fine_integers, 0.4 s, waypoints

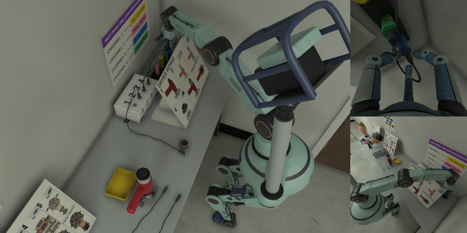R 616 -431 133, 17 -34 -92, 50 -78 38, 34, tips 0 -26 147, 20 12 146, -22 13 146. Base. Camera 53 814 1276, 23 -54 -81, -92 -39 0
61585,-43124,13289,26469,7678,997,3359,0,-2581,14711,2005,1163,14630,-2194,1278,14629,0,0,0

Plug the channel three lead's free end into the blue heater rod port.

61681,-42568,13524,26697,8615,1453,3101,0,-2392,14671,2186,1280,14692,-2035,1165,14697,-57,20,0
